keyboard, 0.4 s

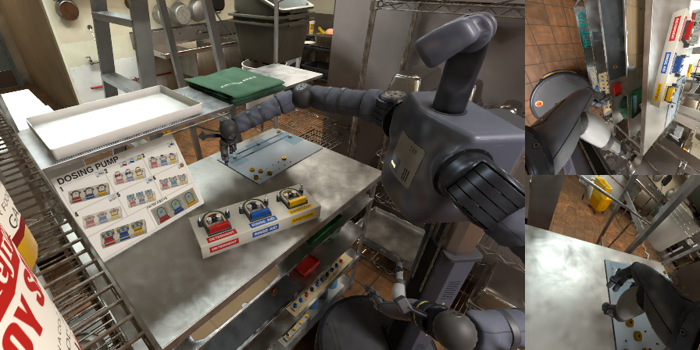R -172 692 1159, 1 100 0, -21 1 98, 29, tips 15 25 125, 24 69 126, 6 69 125, -10 40 66, -21 39 59. L 309 669 513, 8 5 100, 51 -86 0, 96, tips 15 12 123, 21 -106 124, 4 -106 125, -13 -107 122, -28 -104 102. Base. Camera 771, -1 56 83, 100 1 0

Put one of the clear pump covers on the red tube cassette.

R> d16 f11 w82 e8 x1
